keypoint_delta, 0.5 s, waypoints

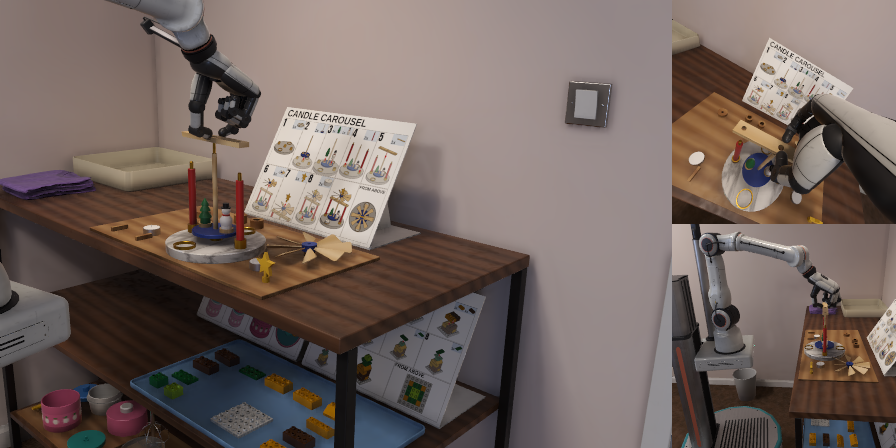R -237 215 1407, -14 99 10, 68 2 74, 9, tips 25 44 155, 26 85 157, 9 64 89, -14 61 80, -31 59 72. Base. Camera 456, 1 27 96, 100 -3 0

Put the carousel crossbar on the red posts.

R500512500506500507494500493t501511495i501491496m500500500r500500500l501500501 B500499500
